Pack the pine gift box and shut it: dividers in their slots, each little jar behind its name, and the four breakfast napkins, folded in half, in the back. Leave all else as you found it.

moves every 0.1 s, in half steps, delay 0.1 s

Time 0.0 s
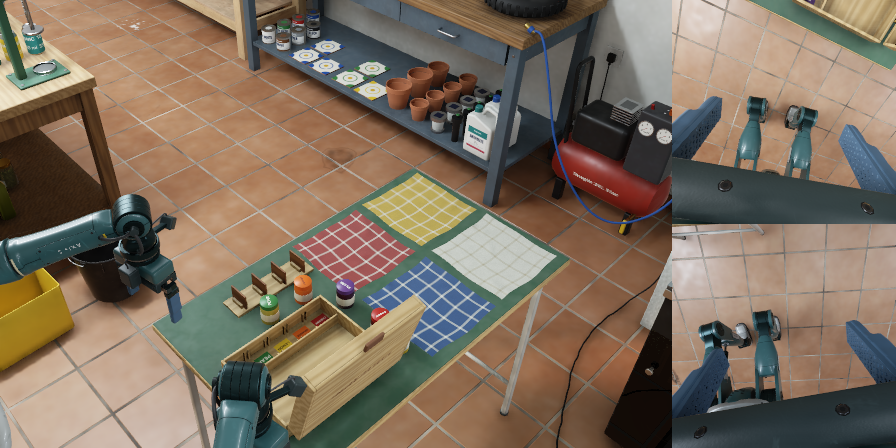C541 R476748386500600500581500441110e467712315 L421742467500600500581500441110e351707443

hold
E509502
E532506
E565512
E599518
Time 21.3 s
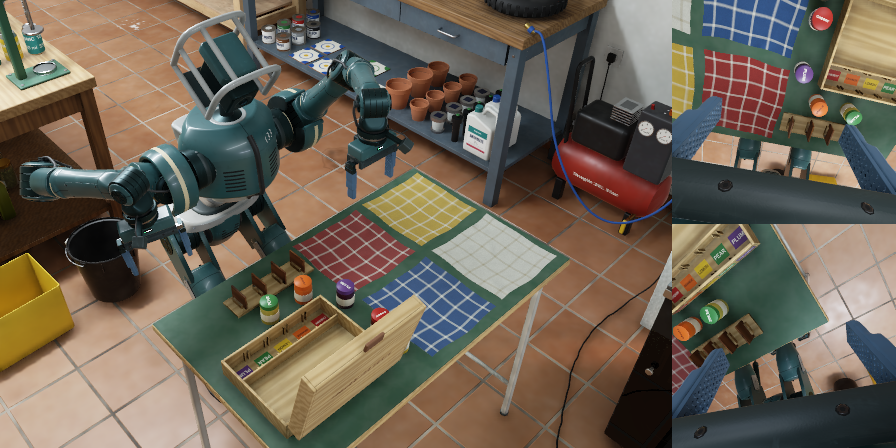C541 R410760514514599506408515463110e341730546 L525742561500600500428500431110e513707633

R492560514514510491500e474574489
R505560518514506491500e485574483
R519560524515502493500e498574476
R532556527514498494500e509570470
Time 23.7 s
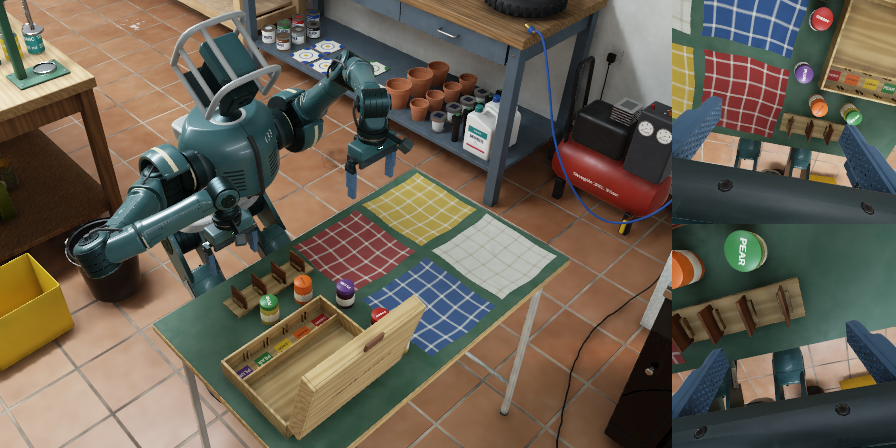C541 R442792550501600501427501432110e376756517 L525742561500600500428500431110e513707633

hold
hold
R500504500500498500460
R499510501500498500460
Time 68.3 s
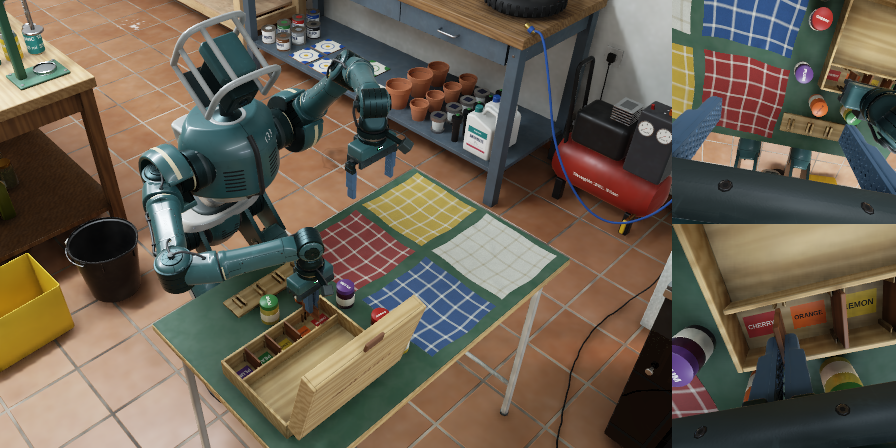C541 R491815533500600500429500430004e417768518 L525742561500600500428500431110e513707633

R500508500
R500510500
R500510500
R500510500
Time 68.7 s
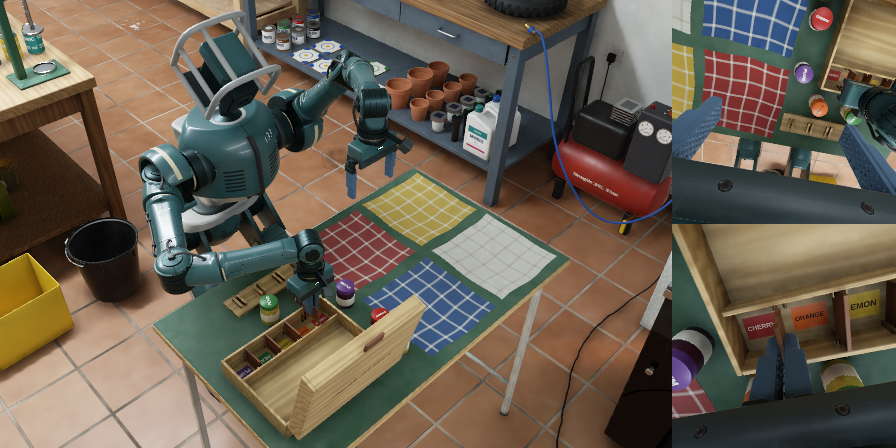C541 R491816533500600500429500430004e417769518 L525742561500600500428500431110e513707633

R500510500
R500512500
R500512500
R500512500
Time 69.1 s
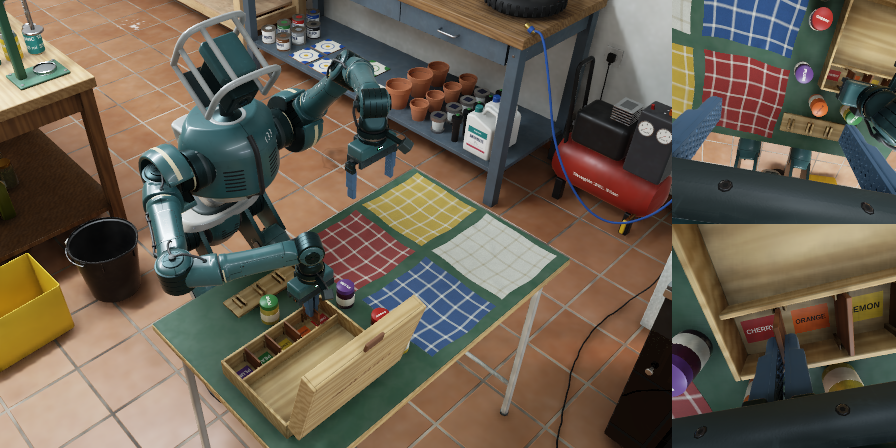C541 R491819533500600500429500430004e417770518 L525742561500600500428500431110e513707633

R499510499
R500512500
R500512500
R500510500
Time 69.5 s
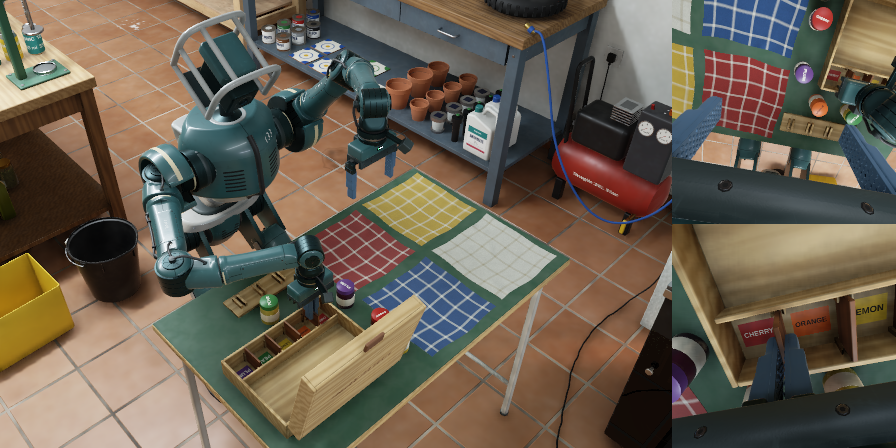C541 R491821533500600500429500430004e416771518 L525742561500600500428500431110e513707633

R500510500
R500510500
R500512500
R500510500
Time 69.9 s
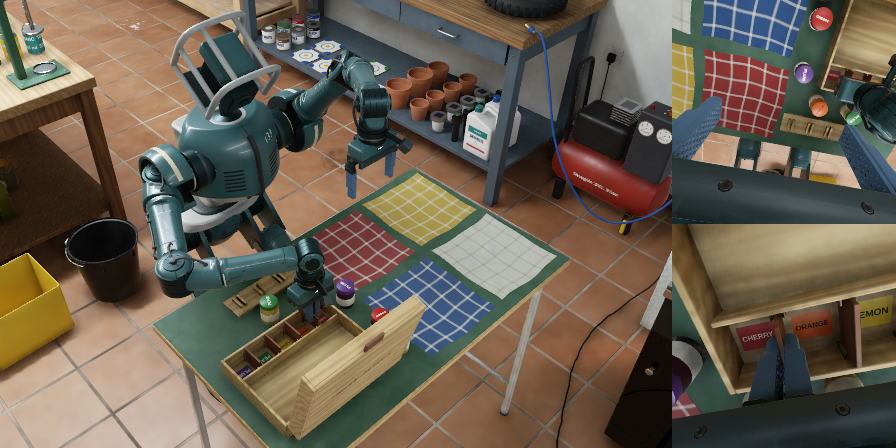C541 R491823533500600500429500430004e416772518 L525742561500600500428500431110e513707633

R500510500
R500510500
R500510500
R500508500
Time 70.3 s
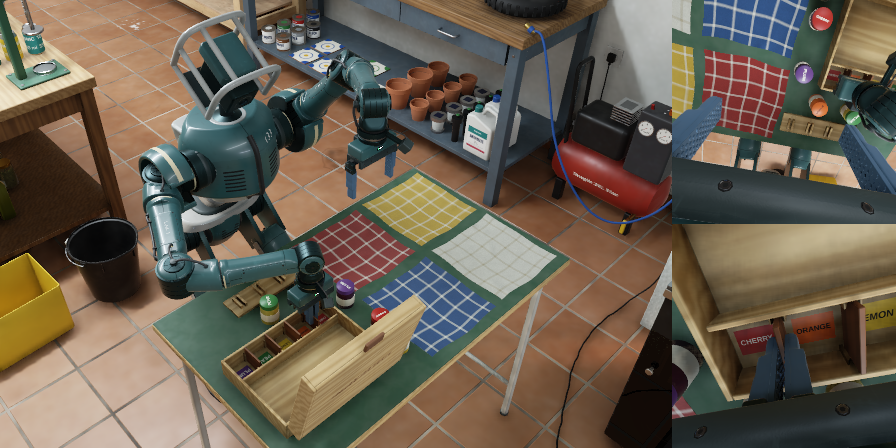C541 R491825533500600500429500430004e416773518 L525742561500600500428500431110e513707633

R500500500
hold
hold
hold
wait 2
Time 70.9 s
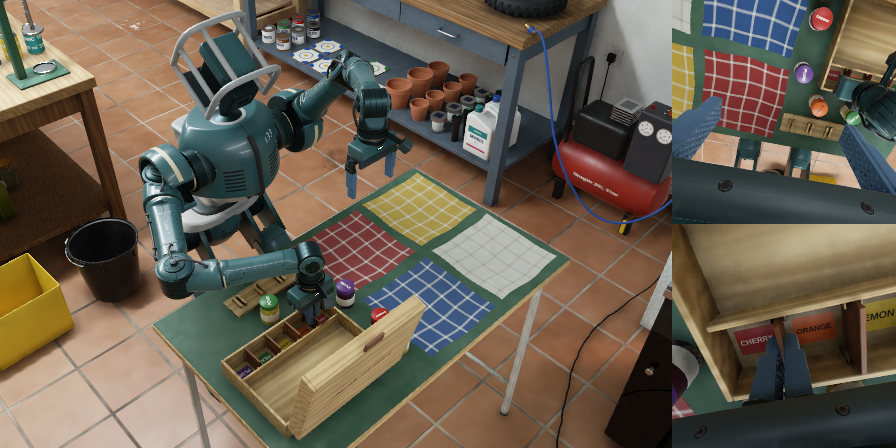C541 R491825533500600500429500430004e416773518 L525742561500600500428500431110e513707633

R500500500500500500524
hold
hold
hold
hold
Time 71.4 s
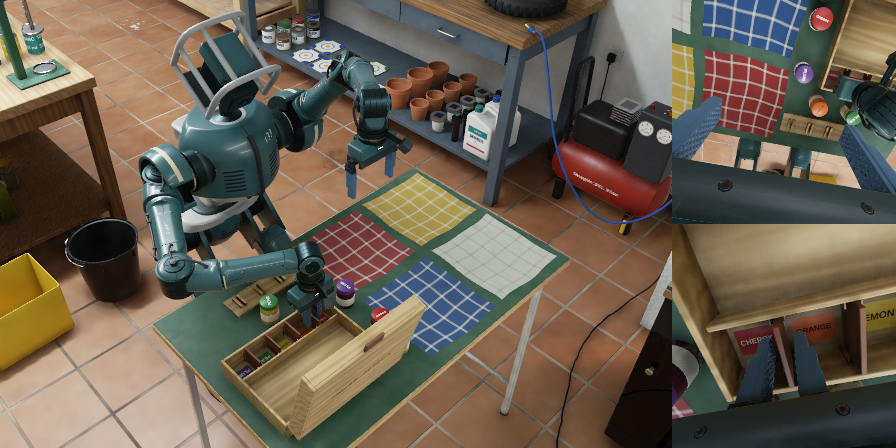C541 R491825533500600500429500430024e416773518 L525742561500600500428500431110e513707633

hold
hold
hold
R500496500 L504502504500500500460
R500490500 L510506510499500499500e516500512
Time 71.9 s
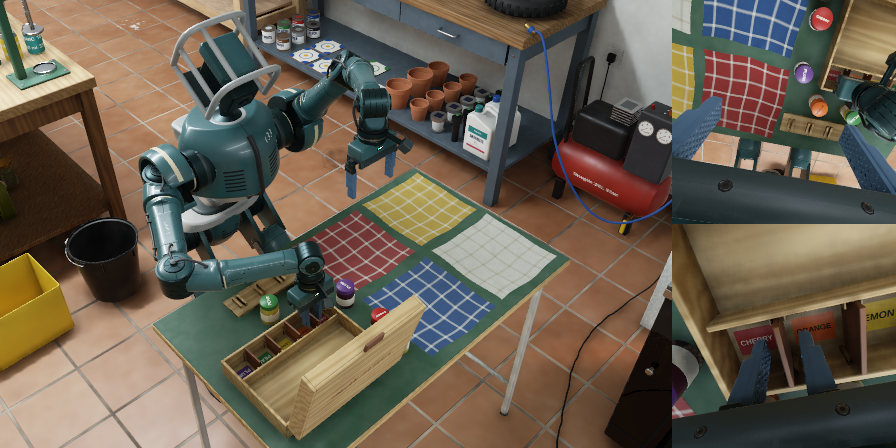C541 R491825533500600500429500430028e416773518 L525742561500600500428500431110e513707633

R500480500 L519512518497500497500e529502528
R500470500 L526518525497500497500
R500460500 L538522533496500496500
R501454501501500499540 L545526540494500494500
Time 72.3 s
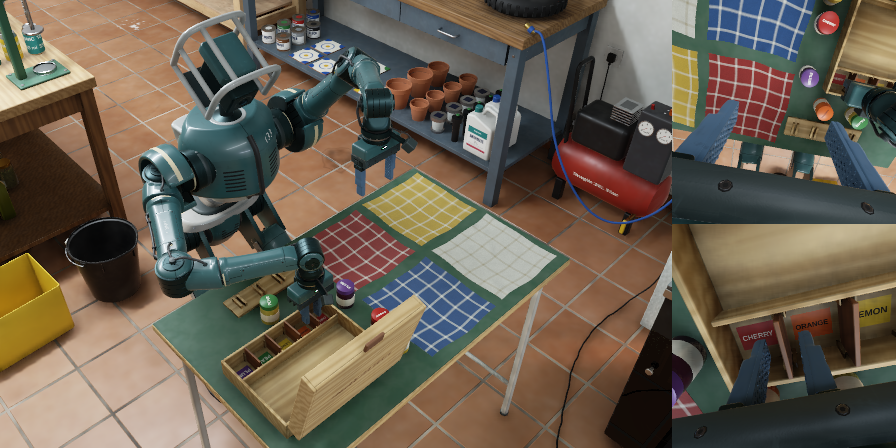C541 R491822533500600500429500430028e416772518 L528745564502600499428500431077e518707638

R504448504 L551530545494502494500
R509450508 L552532547493502496500e550516564
R520462519 L551534545493502496500e553524564
R528478532 L549538541493502493500e545526560
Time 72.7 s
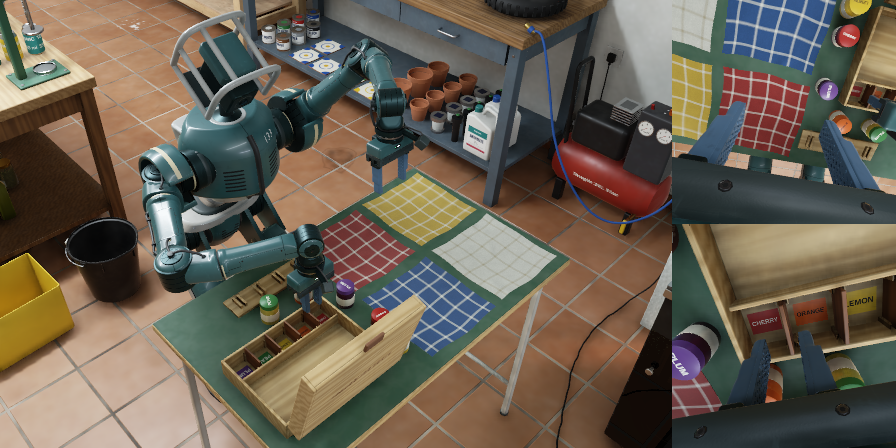C541 R491811533501600500429501430028e417767518 L538750573506600494427500432070e527708650

R534488537 L546546536491504492500e544532555
R535496539 L545554529490506490500e544538553
R536500540 L540560519488510492500e537536549
R536502540 L533564509487512490500
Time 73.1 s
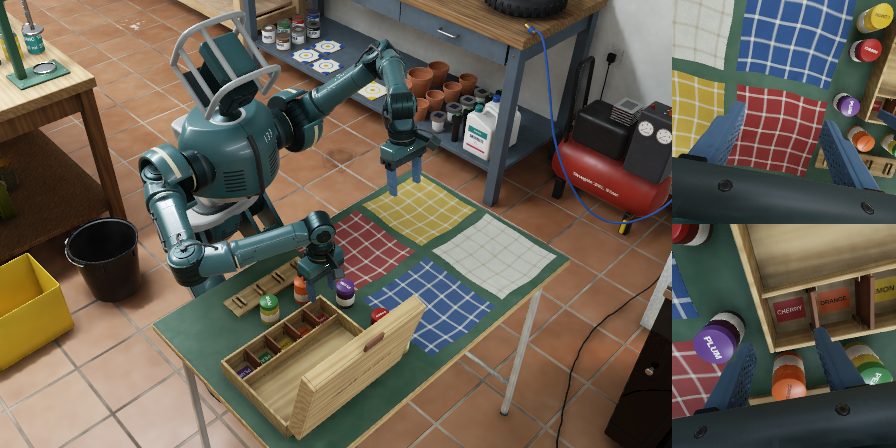C541 R498808541500600500429501430059e425765521 L549760581511599488425500434070e536714663

R536500540 L527568504487512490500
R536500540 L523566499488512489500
R535502539 L517558497490512490500
R532506536 L514546497490510493500e523536519
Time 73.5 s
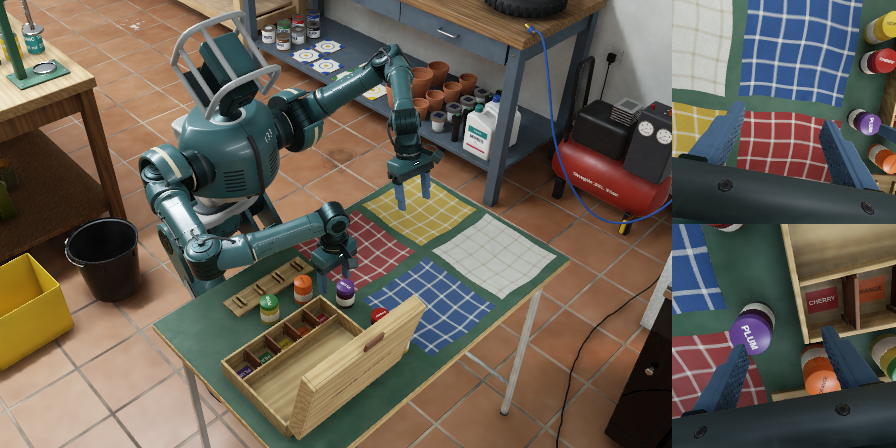C541 R505808549500600500429501430068e434765525 L555774582516596478420500441070e542721670

R523514528 L510532498493506496500e519532515
R515520517 L507520498496504496500
R504518507
R501512501
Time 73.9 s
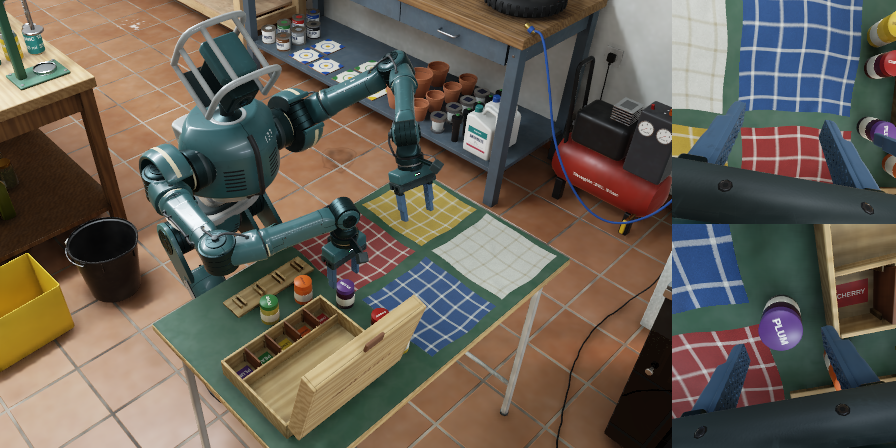C541 R511811555500600500429500430068e440766529 L557781581519594472416500445070e545727672

R500508500
hold
hold
hold
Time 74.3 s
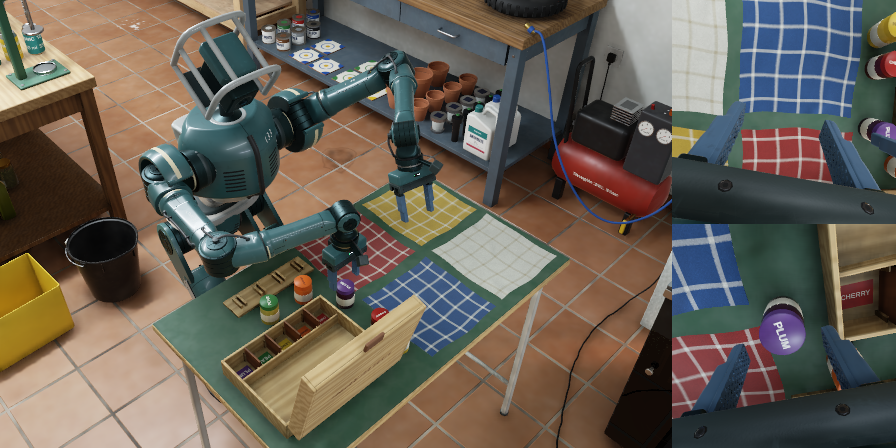C541 R511813555501600500429501430068e440767529 L557781581519594472416500445070e545727673

R500500500
R500504500
R500508500
R500514500
R500518500499498501500
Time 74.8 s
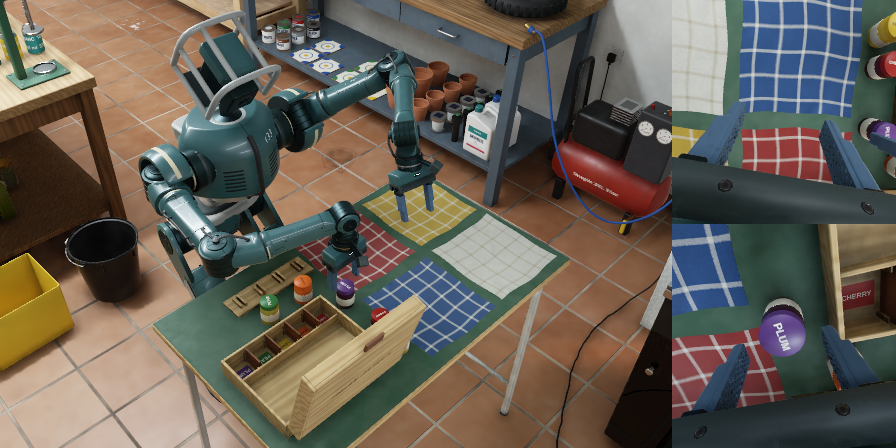C541 R511814555501600501429501430068e440767529 L557781581519594472416500445070e545727673

R500520500
R500522503
R500522503
R501518501
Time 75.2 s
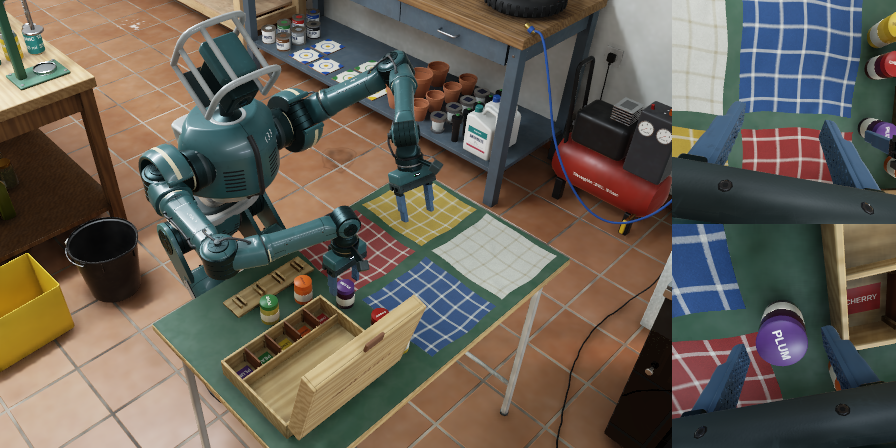C541 R511818555500600500429500429068e440769529 L557781581519594472416500445070e545727673

R500514500
R500510500
R500506500
R500504500
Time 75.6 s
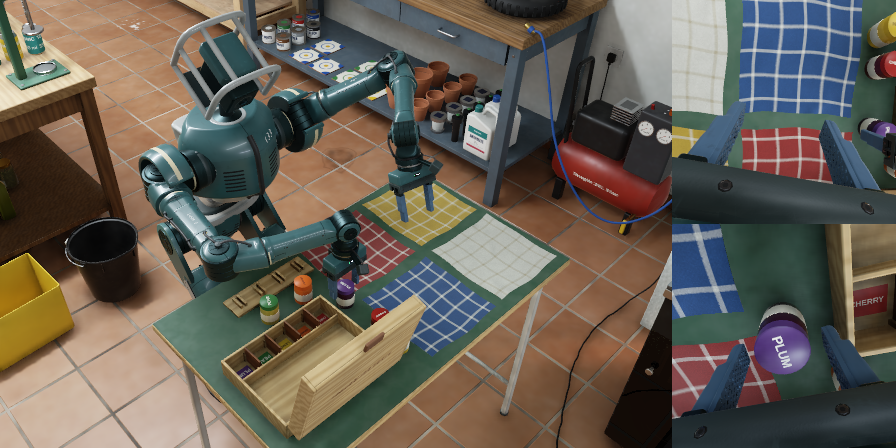C541 R511821556500600500429500429068e440771529 L557781581519594472416500445070e545727673

hold
R500500500500500500460
R500500500500500500460
R500500500500500500460
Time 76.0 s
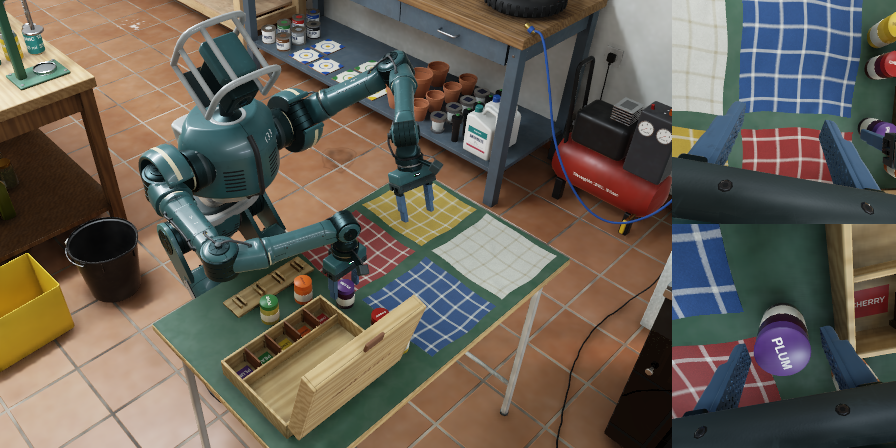C541 R511821556500600500429500429062e440771529 L557781581519594472416500445070e545727673

R500500500500500500460
R500500500500500500460
R500500500500500500490
R500500500500500500490
R500500500500500500490
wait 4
R500492500
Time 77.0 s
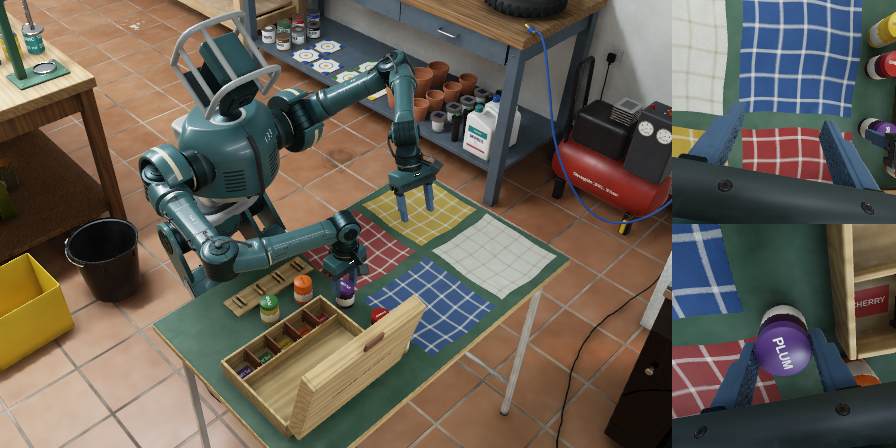C541 R511821556500600500429500429047e440771529 L557781581519594472416500445070e545727673

R500484500
R500468500
R500456500
R501438499500502500500
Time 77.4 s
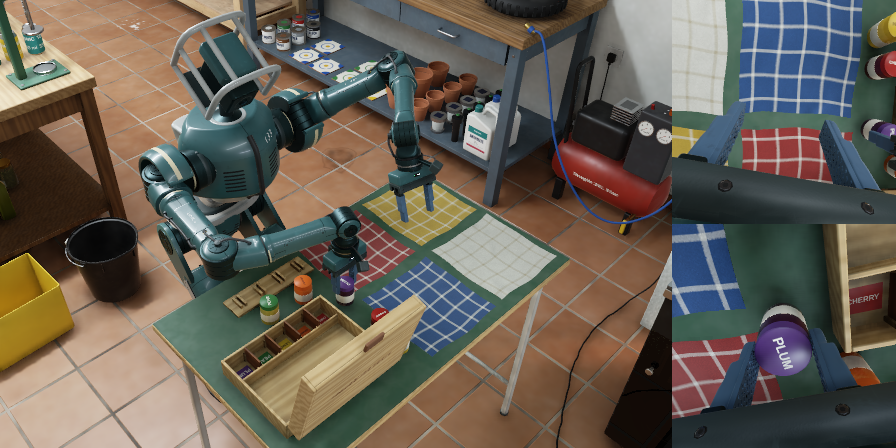C541 R511817556500600500429500429047e440769529 L557781581519594472416500445070e545727673

R497428497
R484434482
R467448466
R453472453
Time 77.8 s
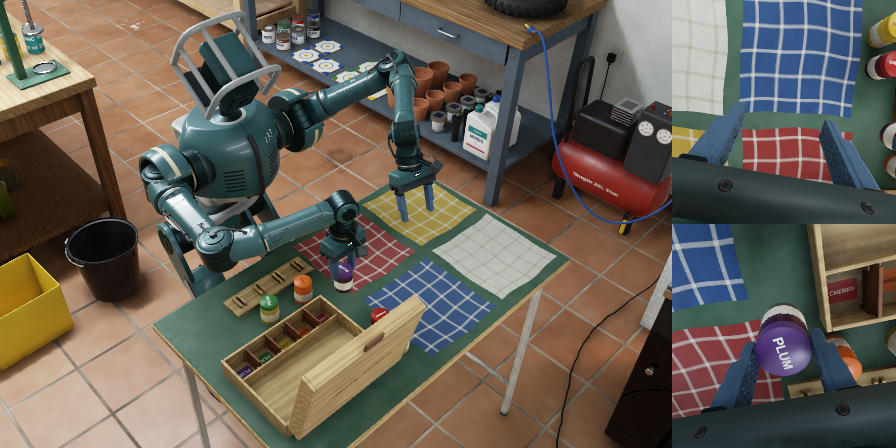C541 R509804553500600500429500430047e439763529 L557781581519594472416500445070e545727673

R446490446
R443500444
R442500442
R442500442
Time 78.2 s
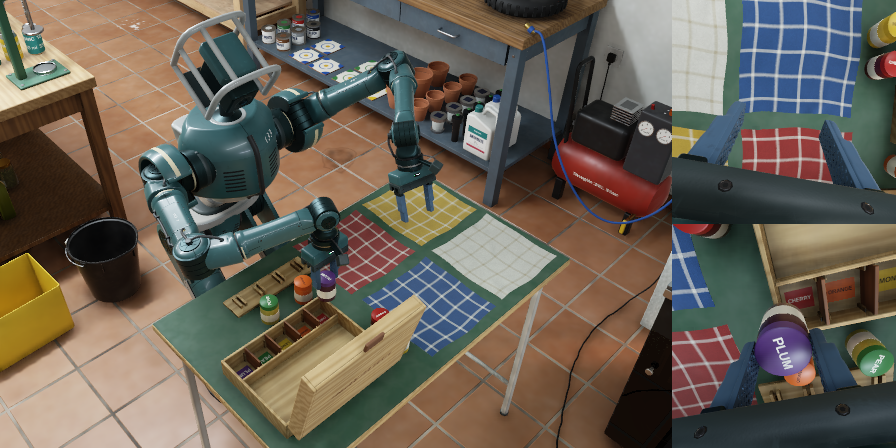C541 R497801542500600500429500430047e428762522 L557781581519594472416500445070e545727673

R442500442
R443498444
R443498444
R443500444
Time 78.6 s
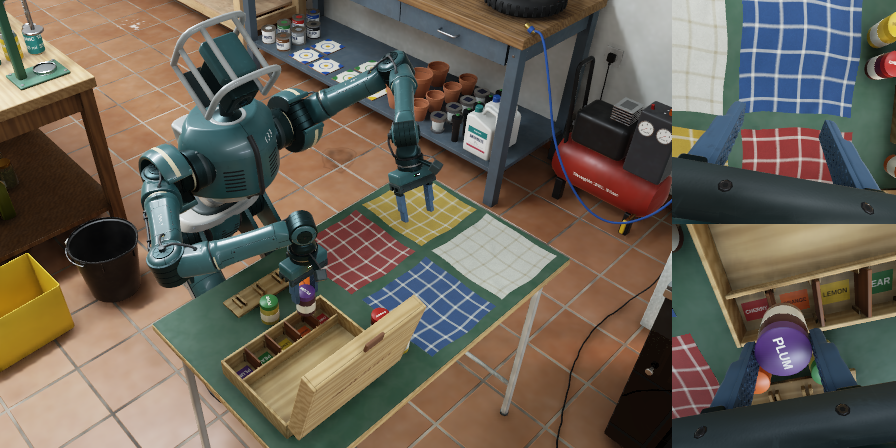C541 R485801530500600500429500430047e414763517 L557781581519594472416500445070e545727673

R443500444
R442498442
R442498442
R442500442
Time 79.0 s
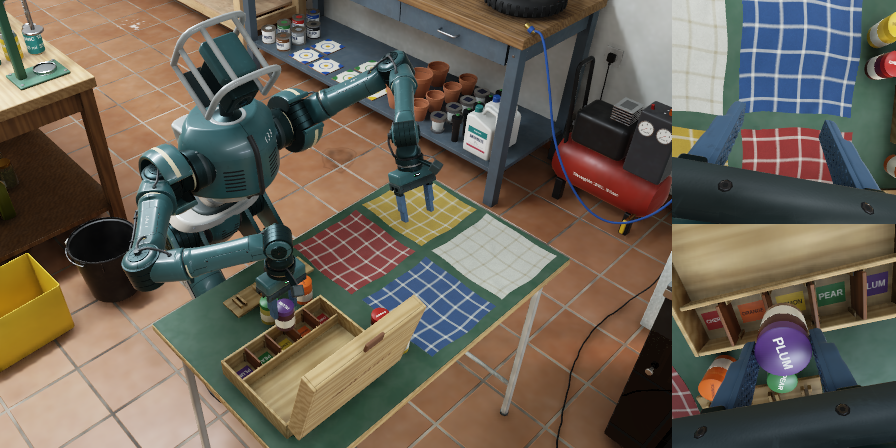C541 R473801518500600500429500430047e401763515 L557781581519594472416500445070e545727673

R442500442497500500500
R443498444
R443498444
R443502444
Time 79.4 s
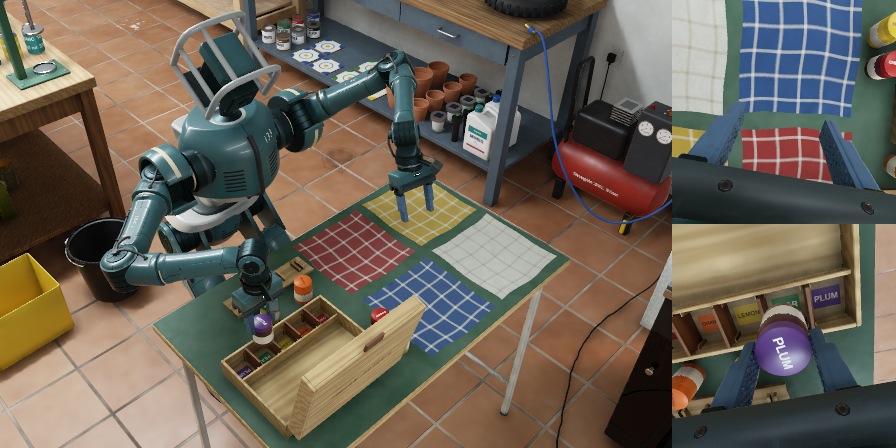C541 R462801506500600499429500430047e389764514 L557781581519594472416500445070e545727673

R448506448
R464518463
R478530479
R491530492
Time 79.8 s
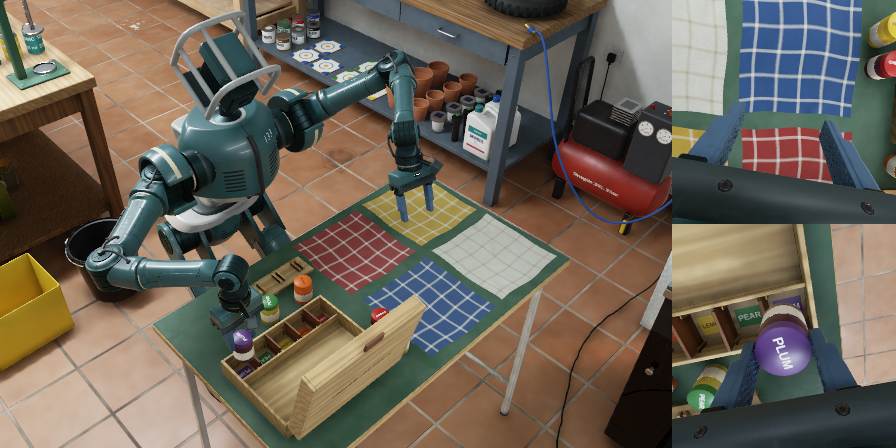C541 R452804497500600500429500430047e381765515 L557781581519594472416500445070e545727673

R497518497
R500508500
R500502500500500500490
R500498500500500500490
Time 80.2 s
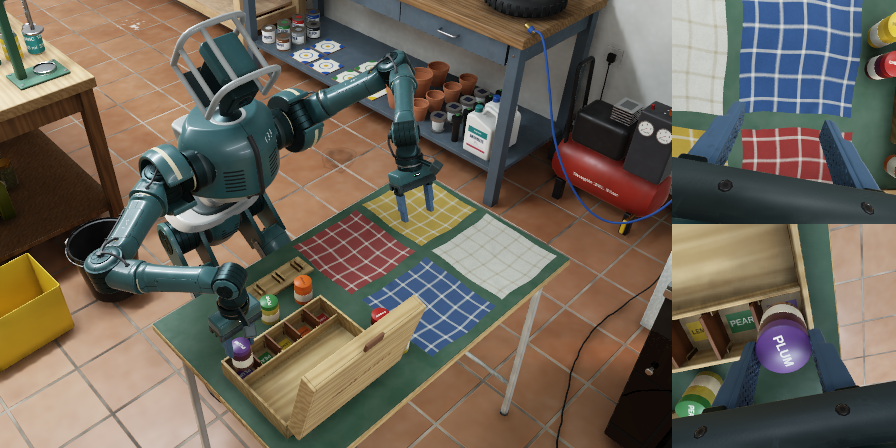C541 R452808496500600499429499430046e379766516 L557781581519594472416500445070e545727673

R500498500500500500490
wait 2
R500500500
R500502500
R500506500501500499500
R500508500
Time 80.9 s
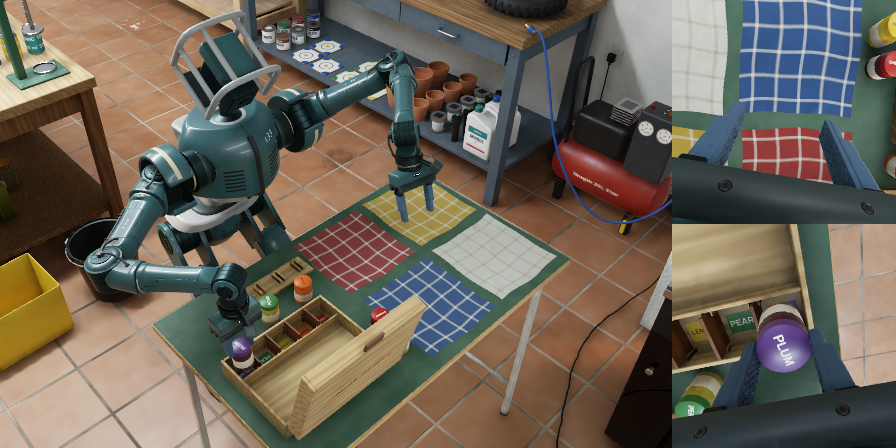C541 R451808496500600499429499430045e379767516 L557781581519594472416500445070e545727673

R499510501
R497510500
R499510499
R500510500
